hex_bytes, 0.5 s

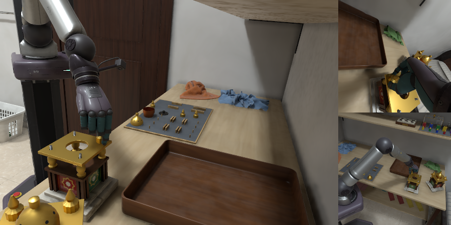R -153 303 561, -1 100 -1, 54 0 -84, 11, tips 16 29 125, 16 65 126, 6 45 69, -10 41 62, -21 41 56. Camera 472, 3 37 93, 100 -8 0

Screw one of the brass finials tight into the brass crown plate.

7FF800800800800800E7772382B7FE8C37D07FD800800800800800800800800800
